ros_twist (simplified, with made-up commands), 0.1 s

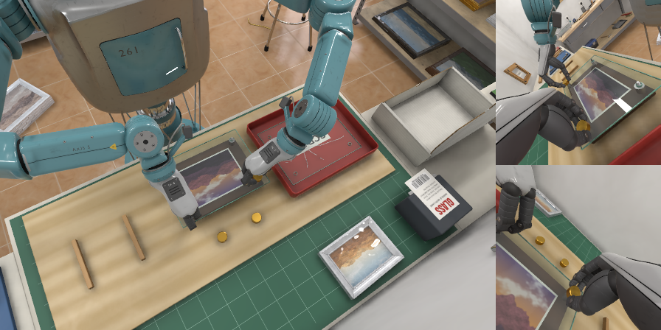R 527 -89 66, 0 1 -100, 100 0 0, 16, tips 14 30 124, 24 59 126, 6 62 125. L 527 100 65, 0 0 -100, -3 100 0, 16, tips 16 -30 124, 25 -60 126, 7 -62 125. Base. Camera 770 -123 768, -36 28 -89, 51 86 6

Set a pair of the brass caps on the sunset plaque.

right_twist: {linear: {x: 0.000, y: 0.000, z: 0.000}, angular: {x: -0.04, y: -0.02, z: -1.99}}
right_gripper: {position: 0.001}
right_thumb: {thumb_x: 0.000, thumb_y: 0.000, thumb_z: 0.000}
right_index: {index_x: 0.000, index_y: 0.000, index_z: 0.000}
right_middle: {middle_x: 0.000, middle_y: 0.000, middle_z: 0.000}
left_twist: {linear: {x: -0.001, y: 0.005, z: -0.001}, angular: {x: -0.02, y: 0.03, z: -1.78}}
left_gripper: {position: 0.001}
left_thumb: {thumb_x: 0.000, thumb_y: 0.000, thumb_z: 0.000}
left_index: {index_x: 0.000, index_y: 0.000, index_z: 0.000}
left_middle: {middle_x: 0.000, middle_y: 0.000, middle_z: 0.000}
cmd_vel: {linear: {x: 0.000, y: 0.000}, angular: {z: 0.00}}
